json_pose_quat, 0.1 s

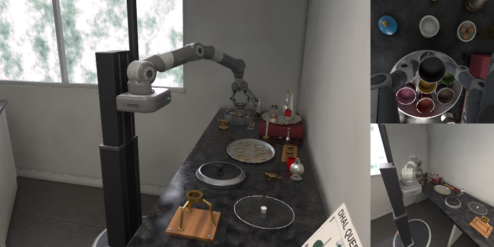R 475 723 115, 8 26 -96, 99 7 11, 48, tips 0 -37 176, 30 111 168, 0 34 178, -30 100 173. Base. Camera 764 -1422 604, -30 91 -29, 95 31 -1
{"arm": {"position": [0.475, 0.723, 0.115], "rotation": [0.059, -0.671, -0.728, -0.127], "gripper": 0.048, "thumb": [0.000, -0.037, 0.176], "index": [0.030, 0.111, 0.168], "middle": [0.000, 0.034, 0.178], "ring": [-0.030, 0.100, 0.173]}, "base": [0.000, 0.000, 0.000]}

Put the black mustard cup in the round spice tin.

{"arm": {"position": [0.474, 0.723, 0.084], "rotation": [0.059, -0.672, -0.728, -0.126], "gripper": 0.033, "thumb": [0.000, -0.033, 0.175], "index": [0.030, 0.112, 0.167], "middle": [0.000, 0.028, 0.177], "ring": [-0.030, 0.103, 0.172]}}
